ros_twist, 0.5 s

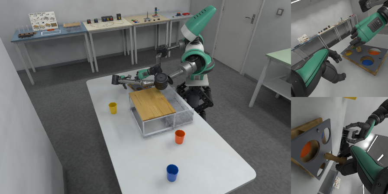R 485 121 99, 58 -63 -53, 72 69 -3, 1, tips 14 38 123, 23 56 124, 6 53 123, -11 43 56, -22 42 51. L 563 256 96, -19 -33 -93, -28 92 -27, 44, tips 15 -17 124, 24 -76 126, 7 -76 125, -10 -40 66, -21 -39 59. Base. Camera 156 1519 930, 15 -79 -59, -98 -17 -2

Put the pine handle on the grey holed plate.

right_twist: {linear: {x: 0.001, y: 0.000, z: -0.008}, angular: {x: 0.00, y: 0.00, z: 0.00}}
right_gripper: {position: 0.000}
right_thumb: {thumb_x: 0.000, thumb_y: 0.000, thumb_z: 0.000}
right_index: {index_x: 0.000, index_y: 0.000, index_z: 0.000}
right_middle: {middle_x: 0.000, middle_y: 0.000, middle_z: 0.000}
right_ring: {ring_x: 0.000, ring_y: 0.000, ring_z: 0.000}
right_little: {little_x: 0.000, little_y: 0.000, little_z: 0.000}
left_twist: {linear: {x: 0.000, y: 0.000, z: 0.000}, angular: {x: 0.00, y: 0.00, z: 0.00}}
left_gripper: {position: 0.045}
left_thumb: {thumb_x: 0.000, thumb_y: 0.000, thumb_z: 0.000}
left_index: {index_x: 0.000, index_y: 0.000, index_z: 0.000}
left_middle: {middle_x: 0.000, middle_y: 0.000, middle_z: 0.000}
left_ring: {ring_x: 0.000, ring_y: 0.000, ring_z: 0.000}
left_little: {little_x: 0.000, little_y: 0.000, little_z: 0.000}
cmd_vel: {linear: {x: 0.000, y: 0.000}, angular: {z: 0.000}}
